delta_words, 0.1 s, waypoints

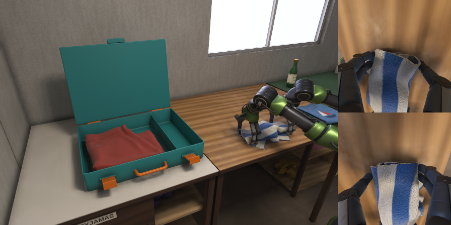R 556 595 976, 0 100 -1, 41 -1 -91, 97, tips 0 -58 146, 12 56 147, -12 57 147. L 363 594 898, 0 100 -1, -33 1 94, 97, tips 0 58 146, 12 -56 147, -12 -56 147. Base. Camera 620, 0 46 89, 100 1 0

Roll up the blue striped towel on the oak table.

R left 8 down 1 near 4 tipaway 0 open 2t500499500i500500500m500501500 L right 10 down 2 away 4 cw 4 open 3t500500500i500499500m500500500 B499500500
